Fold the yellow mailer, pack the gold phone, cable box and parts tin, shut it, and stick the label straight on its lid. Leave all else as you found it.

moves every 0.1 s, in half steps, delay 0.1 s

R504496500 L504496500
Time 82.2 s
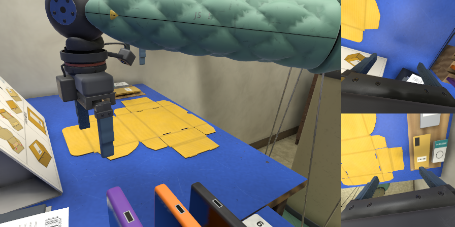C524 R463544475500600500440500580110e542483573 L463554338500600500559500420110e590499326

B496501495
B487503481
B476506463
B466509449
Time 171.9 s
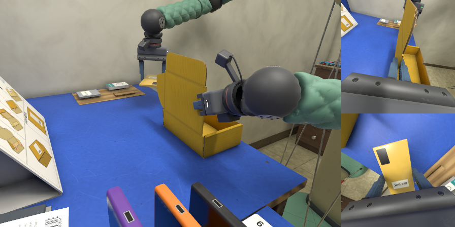C524 R485561464500600500400500503074e552479568 L516552380457542580588501547006e665542351

R584496435500446500500
R580496435500448500500
R585498429500448498500
R579498421500454498500
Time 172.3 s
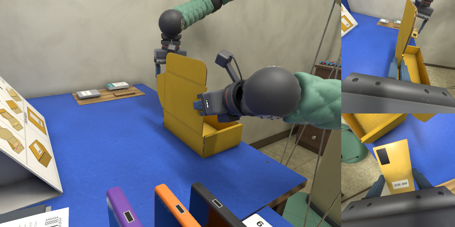C524 R502561450500600500406500465074e550480564 L516552380457542580588501548006e665542351

R570500412500466500500
R559504401500480500500
R551506394
R546508392e480536406
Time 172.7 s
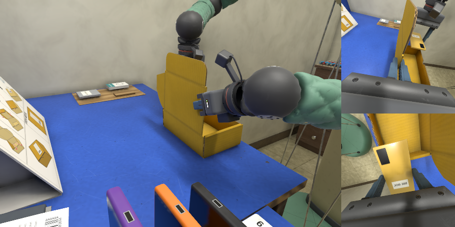C524 R514562433500600500414500450074e548485554 L516552380457542580588500547006e665542351

R544508391
R544508391
R545508400
R530502436
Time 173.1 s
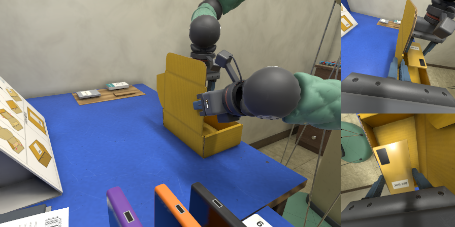C524 R522565410500600501413501450074e545493535 L516552380457542580588500547006e665542351

R512498477
R500496500
hold
hold
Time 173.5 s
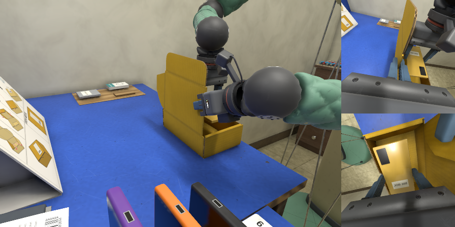C524 R525565405500600500413500450074e545495528 L516552380457542580588501548006e665542351

R502496500
R502498500
hold
hold
hold
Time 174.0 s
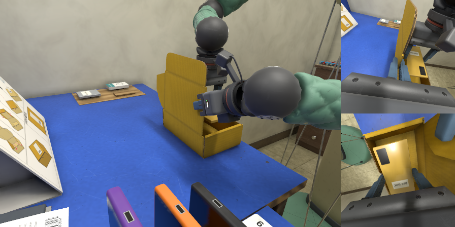C524 R525565405500600500413500450074e545495528 L516552380457542580588500547006e665542351

R496528498
R490562495
R494580495
R498576496
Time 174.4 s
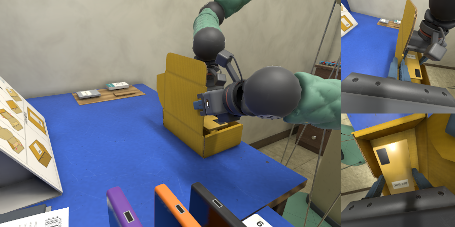C524 R523574404500600501413501450074e546497527 L516552380457542580588501548006e665542351

R500554498
R502532500500500502510
R502512500498500502506
hold
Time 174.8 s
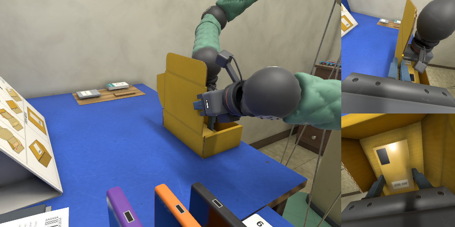C524 R523585404500600500413500450084e549502524 L516552380457542580588501547006e665542351

hold
hold
hold
hold
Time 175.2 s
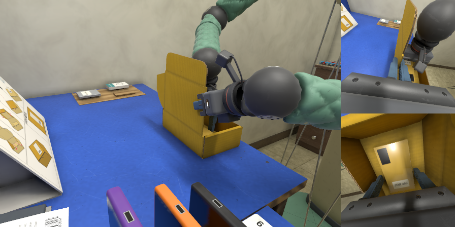C524 R523585404500600500413500450080e549502524 L516552380457542580588501547006e665542351

hold
hold
R504456500
R506414503
R507392511e472462518
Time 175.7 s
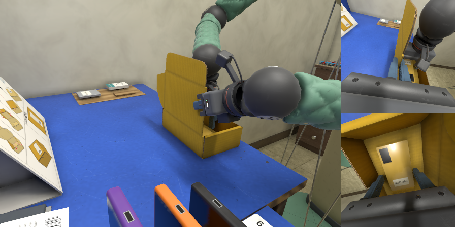C524 R523576404499600499413499450080e547499526 L516552380457542580588501547006e665542351

R511402529500504498530
R491430559498524500500
R468460592496548502500
R454480610494560501500
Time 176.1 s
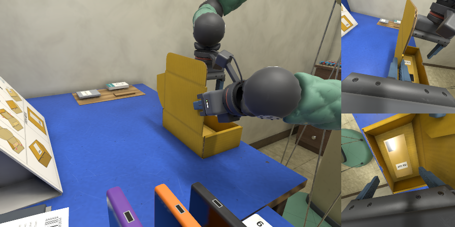C524 R522562412499600498408499460110e546494534 L516552380457542580588501547006e665542351

R450482614492562501500
R450482610492562501500
R450482610494564501500
R451482604494562501500
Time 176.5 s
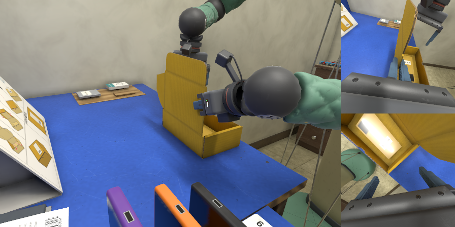C524 R511559435496600494400497505110e553491555 L516552381457542580588501548006e665542351

R447484600494562503500e528476567
R442488591495564506500
R437494579495566508500
R434500568497568510500
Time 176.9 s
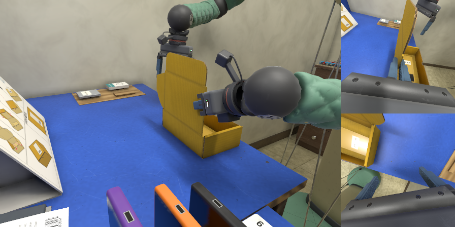C524 R498557458489599493416495554110e561486573 L516552380457542580588501548006e665542351

R428500562497568510500
R429502558499566510500
R428502560499566510500
R433502558499566510500
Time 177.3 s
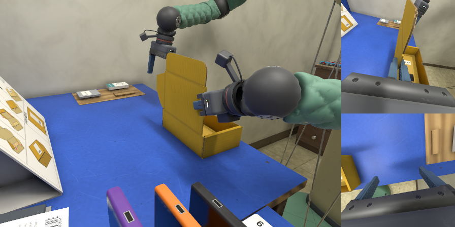C524 R484557469481598498447492584110e564486575 L516552380457542580588501547006e665542351

R430502560499566510500
R430502560499566510500e494512479
R432502560499566510500e490512475
R430500560499568510500e489516471
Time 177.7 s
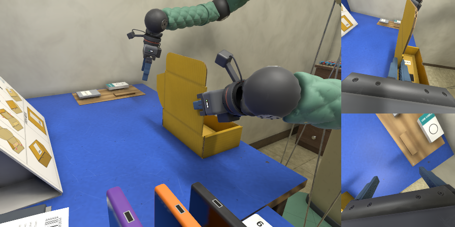C524 R469559482476597507492491599110e565489574 L516552380457542580588501547006e665542351

R432502560499568510500
R432504560499566510500
R434508560499566510500
R432518560499568512500
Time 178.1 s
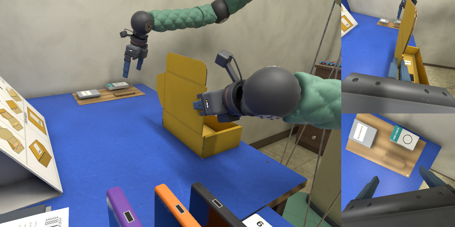C524 R454560495476596518541493591110e563492569 L516552380457542580588501547006e665542351

R435532559499568512500
R435544559499566510500e468520427
R441548553499560508500
R463530535499540506500
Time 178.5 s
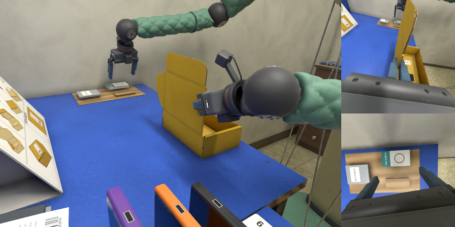C524 R440568508481594527579498561110e560496559 L516552380457542580588501547006e665542351

R489508511502514504500
R502496500
hold
hold
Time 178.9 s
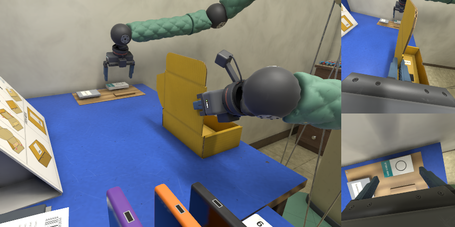C524 R437571511482594529586500552110e557497554 L516552381457542580588501548006e665542351

hold
R500496496
R500494496
hold
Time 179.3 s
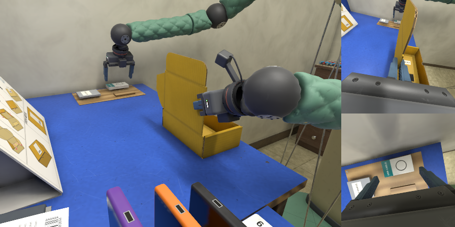C524 R436571511482594529585500552110e557497553 L516552380457542580588501547006e665542351

hold
hold
R493516515
R481536530
R486542525
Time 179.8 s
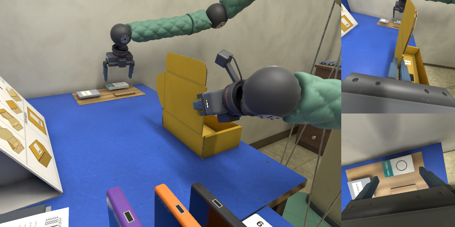C524 R436573512482594529585500552110e557497553 L516552380457542580588501548006e665542351

R495534508
R502526500
R504516498
hold
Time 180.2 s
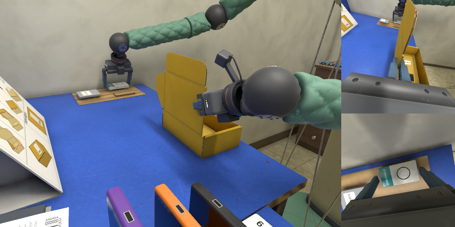C524 R433581515482594529585500552110e556499549 L516552380457542580588500547006e665542351

hold
R502496500500500500496
hold
R502496498
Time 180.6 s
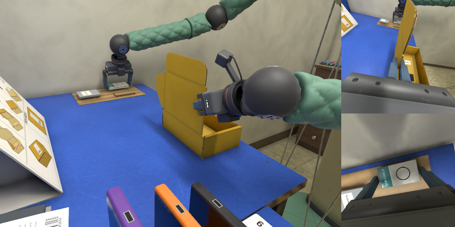C524 R434582515482594529585500552110e557499549 L516552381457542580588501548006e665542351

R502496498500500500496
hold
R504494500500500500496
hold
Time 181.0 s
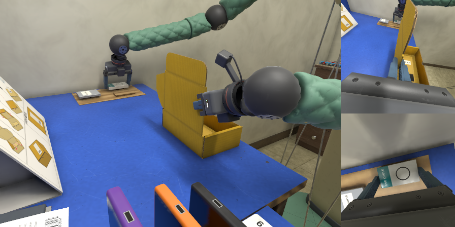C524 R433583515483594529585500552102e556499548 L516552380457542580588501547006e665542351

R502496500500500502496
R502496498
R502496498500500500496
R502496498500500500505
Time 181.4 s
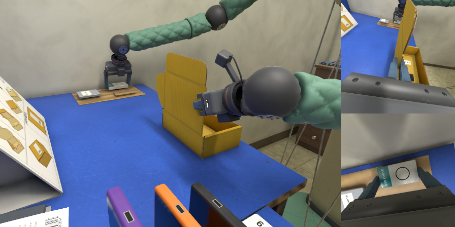C524 R434583515482594529585500552098e557499549 L516552380457542580588501547006e665542351

hold
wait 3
R504494500
hold
R504494500
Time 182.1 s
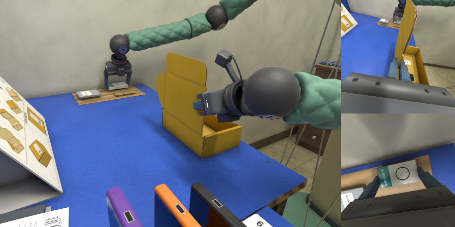C524 R434583515482594529585500552098e557499549 L516552380457542580588501547006e665542351

hold
hold
R513452491500494500500
R524412480500488500500e501478534
R543400464500476500500
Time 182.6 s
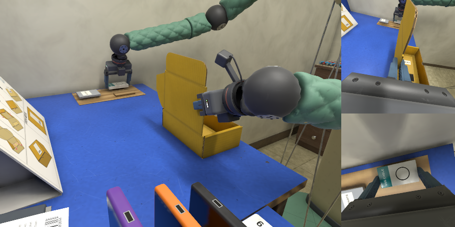C524 R434580514482594529585500553098e557499551 L516552380457542580588500547006e665542351

R561418445500466500500
R574440432500458500500
R579456427500454498500
R583474421500450498500e517496530
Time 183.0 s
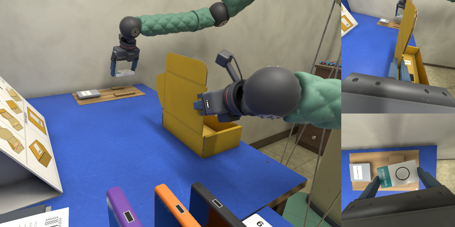C524 R445563504475594524571501571098e562495563 L516552381457543579588501548006e665542351

R585486419500450498500e516496525
R589492420500448500500e516498520
R590496418500448500500e515502513
R587498419500450500500e511504509
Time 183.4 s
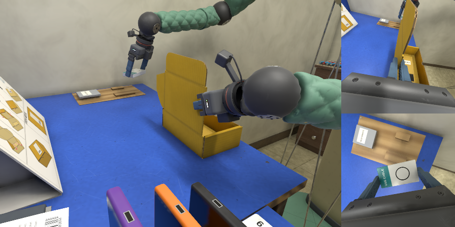C524 R462560488469594514541500591098e567494571 L516552380457542580588500547006e665542351

R587498419500450500500e508504505
R590496418498448498500
R590498418498448498500
R590498418500448500500
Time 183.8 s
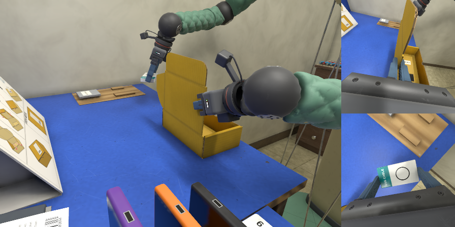C524 R480560471466594502506500600098e570494574 L516552380457542580588501547006e665542351

R592498418500448500500
R587496419500452500500e493508485
R586498417500454500500e488510477
R578500410500462500500e487522461
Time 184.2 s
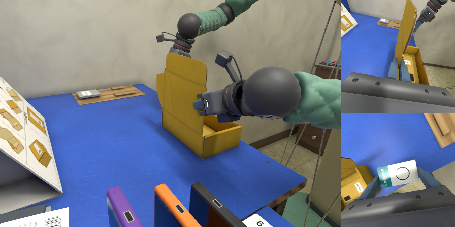C524 R499560455467594490469500595098e571495574 L516552380457542580588501547006e665542351

R571504406500474500500e487534445
R559506399500486500500
R549506396500494498500
R546508390
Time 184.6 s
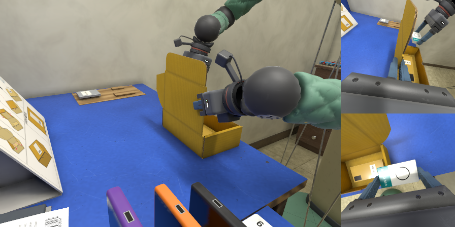C524 R513561435470594483451500587098e569501564 L516552380457542580588501547006e665542351

R544508393
R544508393e491542401
R543508399e492534405
R528504438
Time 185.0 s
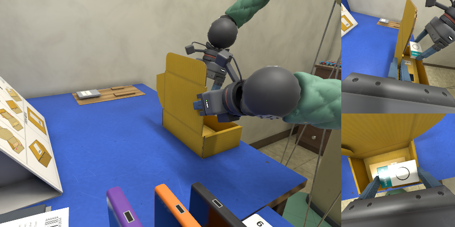C524 R521563413471594483450500587098e567511544 L516552380457542580588501547006e665542351

R512500475
hold
hold
hold
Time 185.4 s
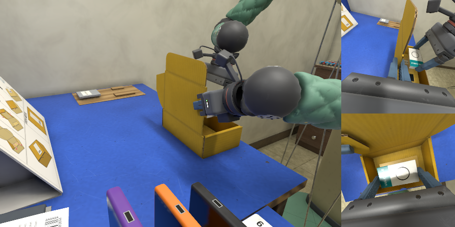C524 R525564404471594483450500587098e567514537 L516552380457543579588501548006e665541351

hold
hold
R502498500
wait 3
R496530496
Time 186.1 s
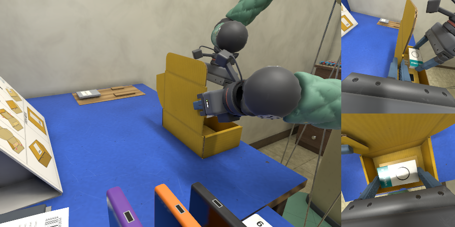C524 R525564405471594483450500586098e567514537 L516552380457543579588501548006e665541351

R491562493500500502500
R493572493
R496560498
R502546500
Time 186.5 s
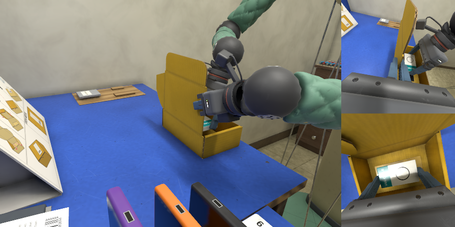C524 R523576404470594483450500587098e569516535 L516552380457543580588501548006e665541351

R502526500500500500512
R502510500
hold
R502498500
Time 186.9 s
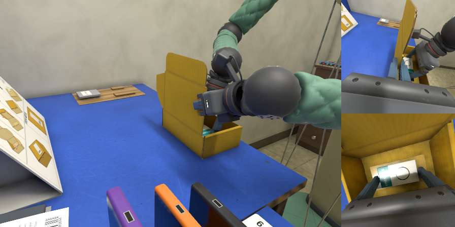C524 R523582404470594483450500587110e571518534 L516552380457543580588501548006e665541351

hold
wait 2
R502456500e482488500
R504416502e473478508
R509402511e475476516
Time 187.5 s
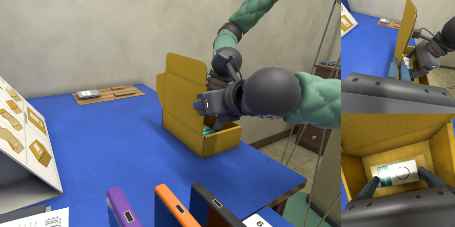C524 R523576404470594483450500587110e569516536 L516552380457543580588501547006e665542351

R512414525500500500496e482476524
R489442557e487470551
R462464589e492460574
R451482604500500500496e497456584
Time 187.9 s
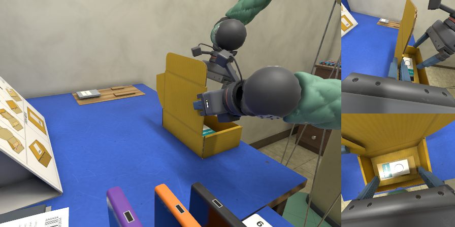C524 R523562410470594483450500587106e567512542 L516552380457543580588501548006e665542351

R449482606e499452582
R449484606500500500496
R449482604
R447484602500498500495
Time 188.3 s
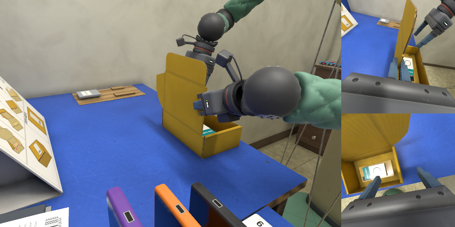C524 R512559432470594483450500586098e567502561 L516552380457543579588501548006e665542351

R439484595
R426490584
R412494569e484462521
R401498558
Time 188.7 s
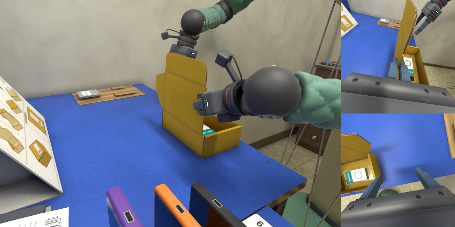C524 R499556452470594482449500586093e568491575 L516552380457543579588501548006e665542351

R393500547
R392504541
R392502541
R394502541
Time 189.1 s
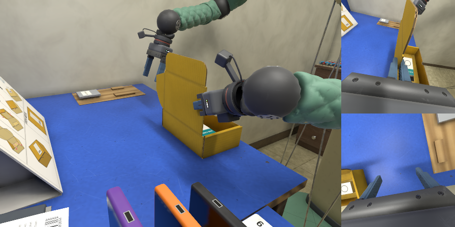C524 R476558463471594482449500586093e564486575 L516552380457543580588500547006e665541351

R392502541
R390502541
R392502541
R392504541500498502500
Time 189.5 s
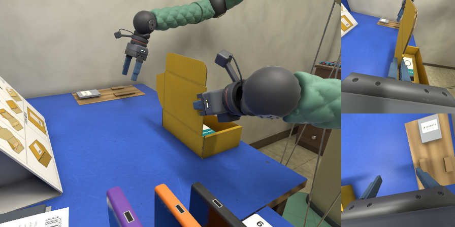C524 R453559471471594482449501586093e558485570 L516552380457543580588501547006e665541351

R392508539e451496436
R396520541e448500425
R400532537e449504413
R406544536502500500500
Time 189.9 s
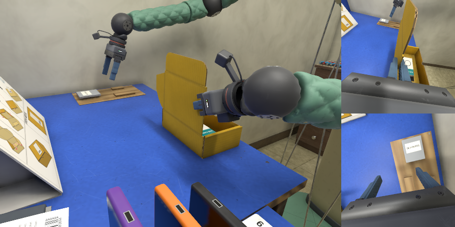C524 R430562480471594481448501585093e550484559 L516552381457543580588501547006e665542351

R413546532
R448530518
R483510507
hold
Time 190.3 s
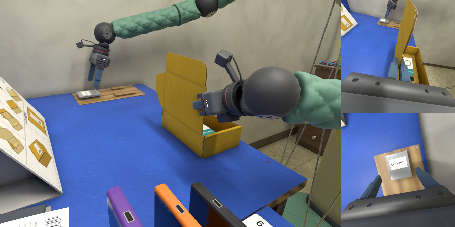C524 R412572487472594482448501585093e542484544 L515552380457543580588500547006e665542351

hold
hold
hold
R502496496
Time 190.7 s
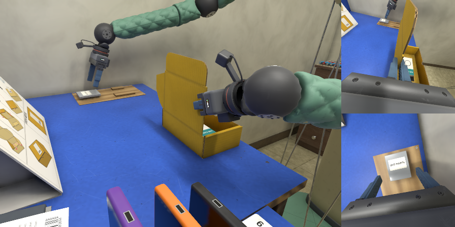C524 R413572487471594482448500585093e542484544 L516552381457543579588501548006e665542351

R502494496
hold
R504494498
hold
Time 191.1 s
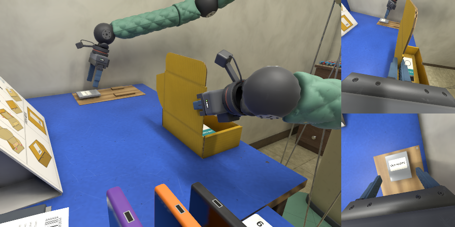C524 R413571487471594482448500585093e542484544 L516552380457543580588500547006e665542351

hold
R489514491
R477534486
R481542484
R494536495
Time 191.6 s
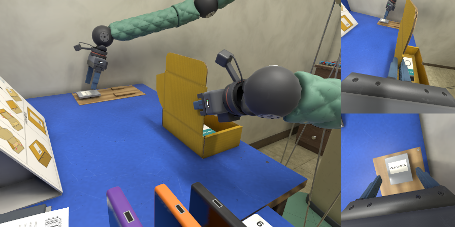C524 R410575485471594482448500585093e540485537 L516552381457543579588501548006e665542351

R502526498
R506514499
R506504501
R504498500
